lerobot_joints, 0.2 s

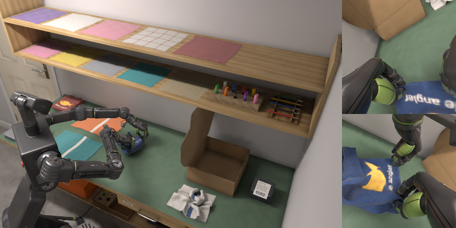R joints 64 7 -80 90 19 -90 82, 534 45 82, 13 -2 -99, 99 -9 14, 1, tips 16 41 123, 21 58 125, 4 57 125, -13 53 122, -28 55 109. L joints 68 21 -67 58 74 -49 -13, 661 76 84, 6 -7 -100, -73 67 -9, 0, tips 16 -39 123, 21 -53 126, 4 -53 126, -13 -48 122, -28 -49 109. Torso joints 441. Base. Camera -2 -1330 1384, 44 69 -58, 85 -53 0
{"right_j1.pos": 63.9, "right_j2.pos": 7.3, "right_j3.pos": -80.1, "right_j4.pos": 89.9, "right_j5.pos": 19.2, "right_j6.pos": -90.4, "right_j7.pos": 81.6, "right_grip.pos": 1, "right_thumb_x.pos": 15.8, "right_thumb_y.pos": 41.4, "right_thumb_z.pos": 122.6, "right_index_x.pos": 20.8, "right_index_y.pos": 57.9, "right_index_z.pos": 124.9, "right_middle_x.pos": 4.3, "right_middle_y.pos": 57.2, "right_middle_z.pos": 124.6, "right_ring_x.pos": -12.8, "right_ring_y.pos": 53.1, "right_ring_z.pos": 121.9, "right_little_x.pos": -27.7, "right_little_y.pos": 54.8, "right_little_z.pos": 109.2, "left_j1.pos": 68.1, "left_j2.pos": 20.9, "left_j3.pos": -67.3, "left_j4.pos": 58.3, "left_j5.pos": 74.3, "left_j6.pos": -49.2, "left_j7.pos": -12.5, "left_grip.pos": 0, "left_thumb_x.pos": 15.7, "left_thumb_y.pos": -39.0, "left_thumb_z.pos": 123.5, "left_index_x.pos": 21.2, "left_index_y.pos": -53.0, "left_index_z.pos": 125.7, "left_middle_x.pos": 4.4, "left_middle_y.pos": -52.8, "left_middle_z.pos": 125.6, "left_ring_x.pos": -13.0, "left_ring_y.pos": -47.5, "left_ring_z.pos": 122.0, "left_little_x.pos": -27.7, "left_little_y.pos": -49.2, "left_little_z.pos": 109.3, "t1.pos": 441.1, "forward.pos": 0.0, "left.pos": 0.0, "turn_left.pos": 0.0}

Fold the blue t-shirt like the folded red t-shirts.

{"right_j1.pos": 64.9, "right_j2.pos": 7.1, "right_j3.pos": -79.7, "right_j4.pos": 90.7, "right_j5.pos": 20.2, "right_j6.pos": -91.7, "right_j7.pos": 81.5, "right_grip.pos": 0, "right_thumb_x.pos": 16.7, "right_thumb_y.pos": 51.9, "right_thumb_z.pos": 118.2, "right_index_x.pos": 20.3, "right_index_y.pos": 49.7, "right_index_z.pos": 122.0, "right_middle_x.pos": 4.6, "right_middle_y.pos": 53.7, "right_middle_z.pos": 123.2, "right_ring_x.pos": -12.7, "right_ring_y.pos": 53.4, "right_ring_z.pos": 121.9, "right_little_x.pos": -27.7, "right_little_y.pos": 54.8, "right_little_z.pos": 109.2, "left_j1.pos": 69.0, "left_j2.pos": 21.8, "left_j3.pos": -67.1, "left_j4.pos": 59.9, "left_j5.pos": 74.2, "left_j6.pos": -50.5, "left_j7.pos": -11.4, "left_grip.pos": 0, "left_thumb_x.pos": 16.8, "left_thumb_y.pos": -53.6, "left_thumb_z.pos": 118.2, "left_index_x.pos": 20.4, "left_index_y.pos": -43.6, "left_index_z.pos": 122.1, "left_middle_x.pos": 4.7, "left_middle_y.pos": -47.1, "left_middle_z.pos": 122.6, "left_ring_x.pos": -12.9, "left_ring_y.pos": -48.0, "left_ring_z.pos": 122.0, "left_little_x.pos": -27.6, "left_little_y.pos": -49.6, "left_little_z.pos": 109.3, "t1.pos": 441.4, "forward.pos": 0.1, "left.pos": 0.0, "turn_left.pos": 0.0}
